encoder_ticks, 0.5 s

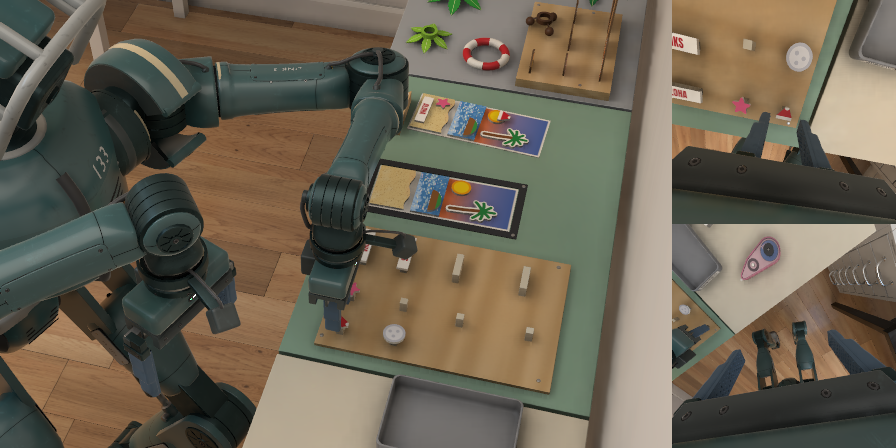R joints 138 24 -105 88 -47 98 -119, 407 -87 259, 0 0 -100, 0 -100 0, 110. L joints 87 46 -76 114 -86 102 -90, 405 175 50, -1 0 -100, 37 -93 0, 37. Torso joints 252. Base. Camera 972 -547 1234, -41 53 -74, 80 60 -2
3614,2321,849,3047,1508,3162,691,110,3043,2576,1183,3344,1070,3207,1022,37,252,0,0,2048

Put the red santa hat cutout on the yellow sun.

3614,2321,849,3046,1509,3162,691,110,3024,2580,1175,3350,1051,3190,1019,32,252,0,0,2048
